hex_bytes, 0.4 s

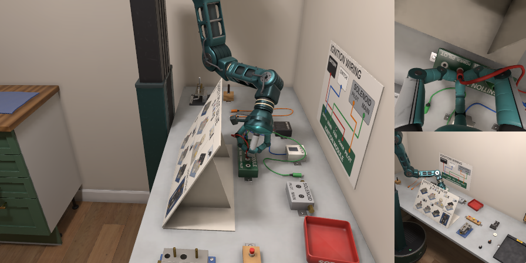R 155 590 867, -23 97 -7, 21 12 97, 9, tips 0 -15 136, 13 8 136, -6 3 132. Base. Camera 1490, -1 50 87, 100 3 0

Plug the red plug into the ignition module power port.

7ED80780D71B6687B3FFF80080080D800800800800800800800800800
